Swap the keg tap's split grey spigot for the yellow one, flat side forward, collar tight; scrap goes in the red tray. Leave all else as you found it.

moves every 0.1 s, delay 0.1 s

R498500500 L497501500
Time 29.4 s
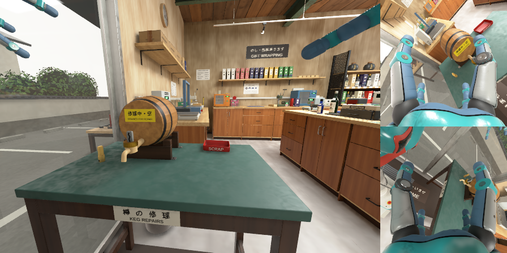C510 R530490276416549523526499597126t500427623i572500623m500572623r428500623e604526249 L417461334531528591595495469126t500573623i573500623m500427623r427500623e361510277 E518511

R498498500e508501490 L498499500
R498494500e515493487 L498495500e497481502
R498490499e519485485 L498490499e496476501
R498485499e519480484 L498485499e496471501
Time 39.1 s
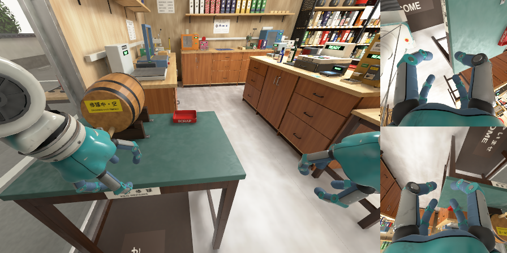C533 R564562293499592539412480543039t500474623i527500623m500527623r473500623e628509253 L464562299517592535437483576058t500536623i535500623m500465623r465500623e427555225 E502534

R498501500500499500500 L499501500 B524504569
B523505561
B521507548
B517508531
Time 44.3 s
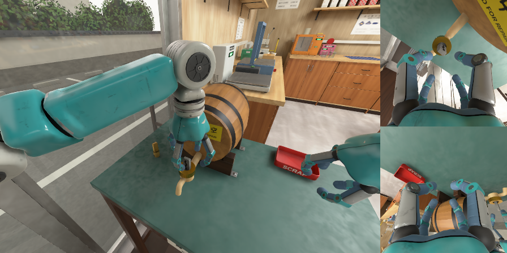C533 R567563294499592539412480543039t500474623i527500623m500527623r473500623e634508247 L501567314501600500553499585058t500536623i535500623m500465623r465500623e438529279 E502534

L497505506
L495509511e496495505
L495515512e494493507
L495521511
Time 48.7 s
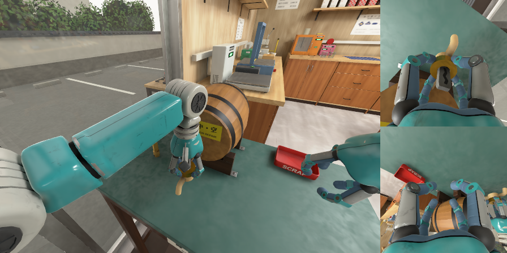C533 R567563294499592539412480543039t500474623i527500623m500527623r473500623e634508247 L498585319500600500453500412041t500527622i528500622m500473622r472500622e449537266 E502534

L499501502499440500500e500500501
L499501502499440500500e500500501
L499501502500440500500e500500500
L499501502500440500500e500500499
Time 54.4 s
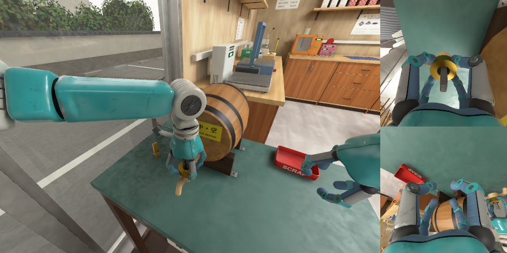C533 R567563294499592539412480543039t500474623i527500623m500527623r473500623e634508247 L498584319500600501447499585042t500527622i528500623m500473623r473500623e434520286 E502534

L499500500500440500500
L499500500500440500500
L499500500499440500500
L499500500499440500500
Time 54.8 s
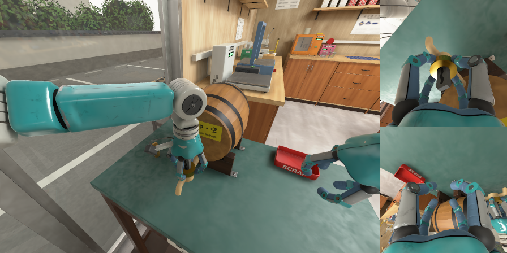C533 R567563294499592539412480543039t500474623i527500623m500527623r473500623e634508247 L498584319500600501401500513042t500527622i528500623m500472623r473500623e436524283 E502534

L499500500500441500500
L499500501500440500500
L499500501499441500500
L499500501499441500500
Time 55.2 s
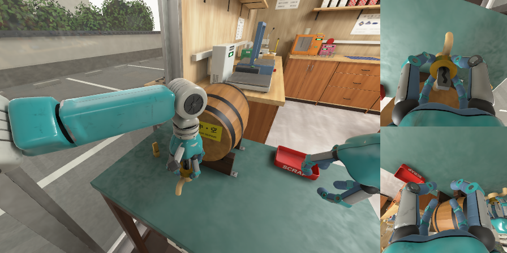C533 R567563294499592539412480543039t500474623i527500623m500527623r473500623e634508247 L498584319500600500435500424042t500527622i528500623m500472623r473500623e438529278 E502534

L499500501500441500500
L499500501500440500500
L499500501500439500500
L499500502500440500500
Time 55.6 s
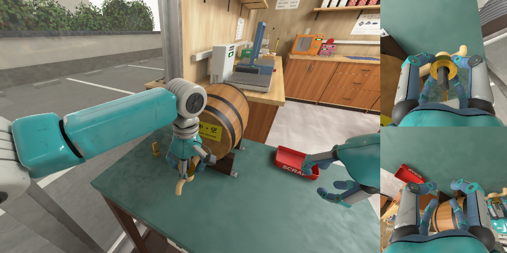C533 R567563294499592539412480543039t500474623i527500623m500527623r473500623e634508247 L498584319500600500506500400042t500527622i528500623m500472623r473500623e443534273 E502534

L499500502500440500500e511507489
L499500502500442500500
L499500502500453500500
L499500502500466500500
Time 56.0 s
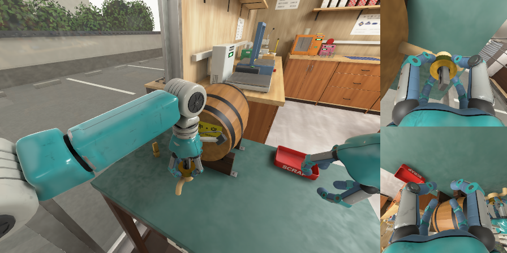C533 R567563294499592539412480543039t500474623i527500623m500527623r473500623e634508247 L498584319500600500579500439042t500527622i528500623m500472623r473500623e447537268 E502534

L499500502500481500500
hold
hold
Lt500483493i475501489m500524489r524501489
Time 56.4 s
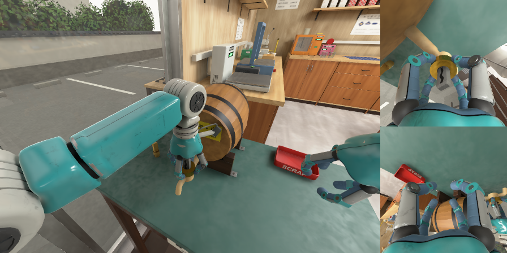C533 R567563294499592539412480543039t500474623i527500623m500527623r473500623e634508247 L498584319500600500592500460042t500527622i528500623m500473623r473500623e449538266 E502534

Lt500494498i491500497m500509497r509500497
L499500502500502500500t500501500i501500500m500499500r499500500
L499500502500504500500t500502500i502500500m500498500r498500500
L499501502500513500500t500503500i503500500m500497500r497500500
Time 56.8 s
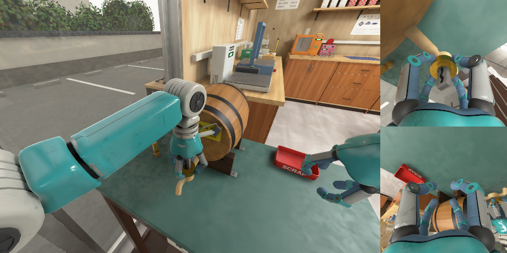C533 R567563294499592539412480543039t500474623i527500623m500527623r473500623e634508247 L498584319500600500591500459045t500529623i530500623m500471623r471500623e449537267 E502534

L500501502500525500500t500503500i504500500m500496500r497500500
L499502501500541500500t500505500i505500500m500495500r495500500
L499502501500553499500
L499502501499558499500m500497500
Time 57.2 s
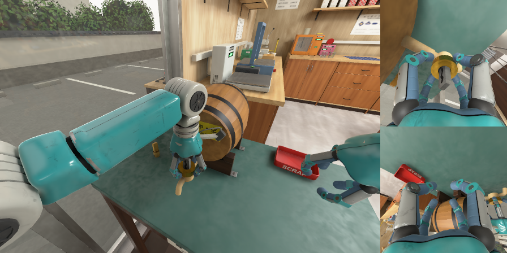C533 R567563294499592539412480543039t500474623i527500623m500527623r473500623e634508247 L498584319500600500563500423054t500534623i534500623m500467623r466500623e445536270 E502534

L500501500499559500500e486489516
L500501500500559500500
L499502501500560500500
L499502501500560499500
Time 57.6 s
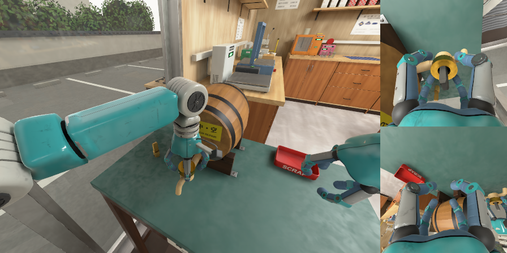C533 R567563294499592539412480543039t500474623i527500623m500527623r473500623e634508247 L498584319499600500481500402058t500536623i536500623m500465623r464500623e440531276 E502534

L499502501500559499500
L499501501500559500500
L499501501500559500500
L499501500499559500500
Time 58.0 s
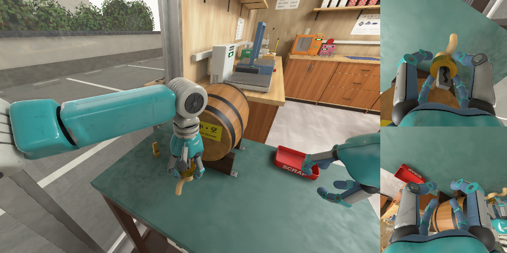C533 R567563294499592539412480543039t500474623i527500623m500527623r473500623e634508247 L498584319499600501412500452058t500536623i536500623m500465623r464500623e437526281 E502534

L499502501500560500500
L499502501500560500500
L499502501500559499500
L500501501500559499500
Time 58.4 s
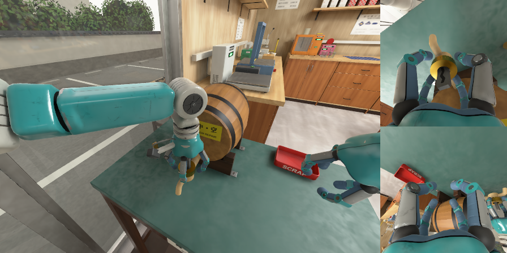C533 R567563294499592539412480543039t500474623i527500623m500527623r473500623e634508247 L498584319499600501407499538058t500536623i536500623m500465623r464500623e435521285 E502534

L499501501500559500500
L499501500500560500500
L500501501500560500500
L499502501500560500500
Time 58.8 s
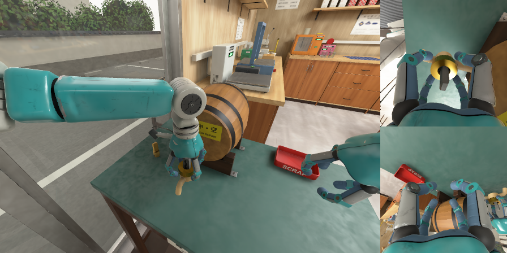C533 R567563294499592539412480543039t500474623i527500623m500527623r473500623e634508247 L498584319500600501470499595058t500536623i536500623m500465623r464500623e434516289 E502534

L499502501500557500500
L499501501500547499500
L499501501500534499500
L499501501500519500500
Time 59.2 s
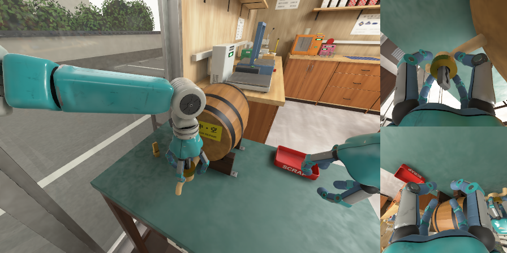C533 R567563294499592539412480543039t500474623i527500623m500527623r473500623e634508247 L498584319501600501548499588058t500536623i536500623m500465623r464500623e433513291 E502534

hold
hold
Lt500496500i496500500m500504500r504500500
L499502501t500489500i489500500m500510500r511500500
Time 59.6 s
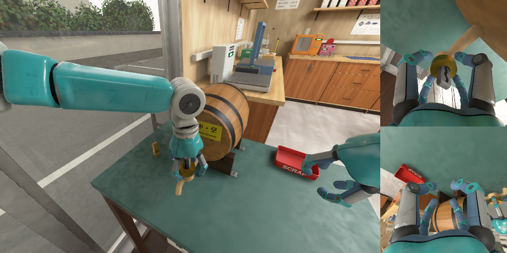C533 R567563294499592539412480543039t500474623i527500623m500527623r473500623e634508247 L498584319500600501553499585058t500536623i536500623m500465623r464500623e434512291 E502534

Lt500494499i491500498m500509498r509500498
Lt500498500i498500500m500502500r502500500
Lt500497499i496500499m500503499r504500499
L499501501499498500500t500487496i483500494m500516495r516500495
